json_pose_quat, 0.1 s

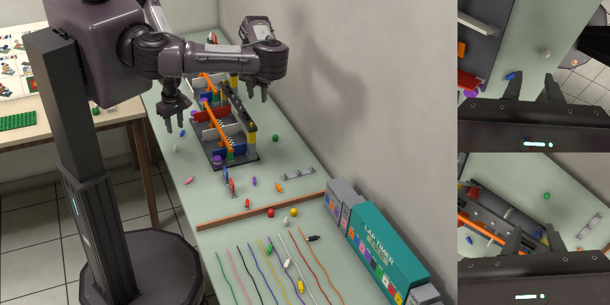R 502 -173 996, 15 5 -99, 30 -96 0, 42. L 275 30 868, 0 0 -100, -100 0 0, 38. Base. Camera -514 -1220 1963, 49 59 -64, 75 -66 -3
{"right": {"position": [0.502, -0.173, 0.996], "rotation": [0.012, -0.986, -0.149, -0.079], "gripper": 0.042}, "left": {"position": [0.275, 0.030, 0.868], "rotation": [0.001, -0.706, 0.708, 0.001], "gripper": 0.038}, "base": [0.000, 0.000, 0.000]}

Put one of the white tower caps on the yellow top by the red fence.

{"right": {"position": [0.505, -0.187, 1.001], "rotation": [0.006, -0.995, -0.080, -0.058]}, "left": {"position": [0.257, 0.010, 0.855], "rotation": [0.001, -0.675, 0.738, 0.002]}}
